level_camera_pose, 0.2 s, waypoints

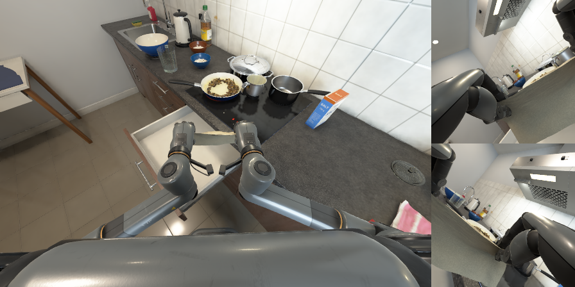R 84 433 354, -3 75 67, -2 -67 75, 0, tips 16 36 125, 24 50 125, 6 51 126, -13 48 121. L -92 432 353, -2 74 67, 2 67 -74, 0, tips 17 -37 124, 24 -52 125, 6 -49 126, -13 -48 121. Base. Head -2 55. Camera 1489, 0 82 57, 100 0 0
R521608339497575567498433575000t500500500i500500500m500500500r500500500 L477608338498574567502567426000t500500500i500500500m500500500r500500500 B500500500 E500500

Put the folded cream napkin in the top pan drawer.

R521608338497575567498433575001t504526490i499486494m500492496 Lt503475490i499516493m500508496 B500500566
